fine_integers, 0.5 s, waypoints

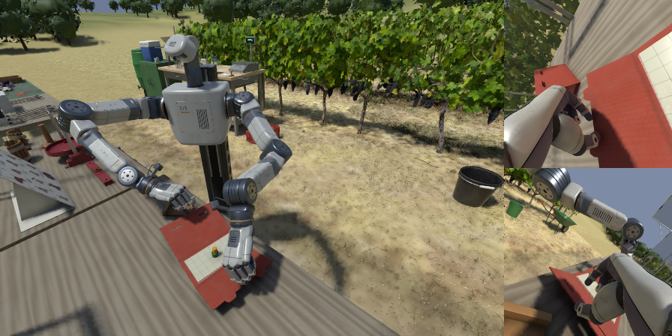R 540 62 72, 10 49 -87, 17 85 50, 19, tips 16 23 125, 15 69 125, 7 44 74, -10 40 66, -21 39 60. L 774 286 55, 13 38 -92, -91 41 4, 12, tips 15 -26 124, 16 -62 124, 6 -43 74, -10 -40 66, -22 -39 60. Base. Camera 1127 349 612, -84 -8 -53, -7 100 -5
54039,6248,7228,3001,29689,7931,1885,1578,2260,12470,1524,6928,12542,656,4362,7376,-987,3991,6604,-2124,3872,5963,77363,28641,5454,-15049,23576,3671,1154,1500,-2580,12426,1632,-6159,12440,636,-4308,7389,-964,-4011,6604,-2156,-3921,5963,0,0,0

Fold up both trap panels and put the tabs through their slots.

53406,6165,7067,2895,29750,7950,1665,1429,2547,12423,1517,6906,12537,648,4323,7333,-1014,4080,6584,-2098,3859,5900,80315,29213,5547,-12429,25133,336,288,1557,-3445,12276,1585,-5784,12394,633,-4312,7298,-965,-4011,6509,-2098,-3922,5868,-4,-10,0
